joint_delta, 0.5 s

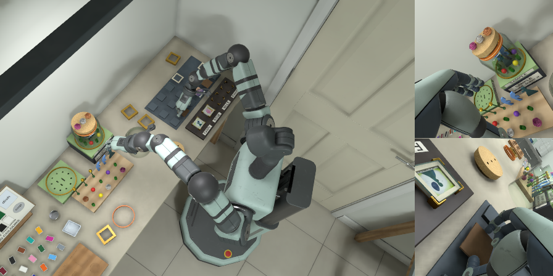R joints 134 43 -14 105 -21 -31 -104, 412 -327 12, -1 0 -100, 30 95 0, 26, tips 13 12 91, 13 65 92, 5 37 56, -8 34 51. L joints 152 -5 32 93 29 -22 7, 561 37 267, 0 0 -100, -100 0 0, 81, tips 13 10 103, 18 -89 104, 3 -89 105, -11 -90 102. Torso joints 703. Base. Camera 278 449 1526, -1 -41 -91, -95 -28 14

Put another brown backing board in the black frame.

R575497443532502474493485t500505499i501495499m500501498r500501498 L501500501502500500501500
